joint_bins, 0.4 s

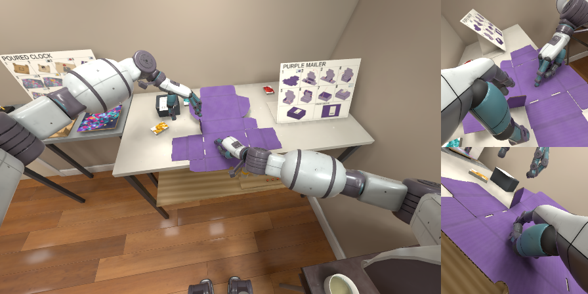R joints 49 48 -72 117 2 -47 63, 601 -66 839, 28 14 -95, 87 38 31, 0, tips 44 96 117, 40 136 150, 7 50 81. L joints 82 38 -73 76 109 -70 -48, 732 114 989, -19 -6 -98, -15 99 -3, 92, tips 22 -4 153, 30 -123 156, 6 -110 154. Torso joints 541. Base. Head -4 53. Camera 137 -5 1511, 60 -4 -80, -7 -100 0

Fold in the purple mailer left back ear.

128 128 128 128 128 128 128 0 128 128 128 128 128 128 128 128 128 130 119 126 118 130 122 130 178 128 124 128 128 128 128 128 132 128 128 128 128 128 128 128
